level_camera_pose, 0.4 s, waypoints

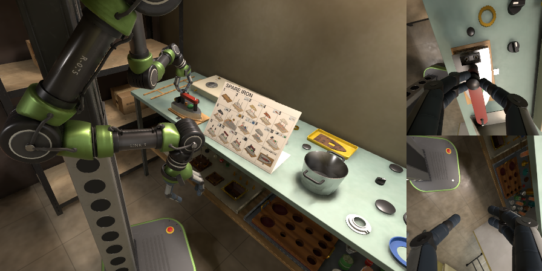R -21 623 535, 29 95 11, 89 -31 34, 49, tips 0 -34 146, 12 32 147, -12 32 147. L -89 630 1324, -1 100 0, 90 1 45, 16, tips 0 17 145, 12 -15 146, -12 -16 147. Base. Camera 775, 3 59 81, 100 -4 0
R495656384529595511589469534049t500500500i500500500m500500500 L478658581499600500590501545016t500500500i500500500m500500500 B500500500

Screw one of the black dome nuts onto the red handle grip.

R495656384529595510589469534050 L478658581500600501587500450000t500492497i500507498m500507498
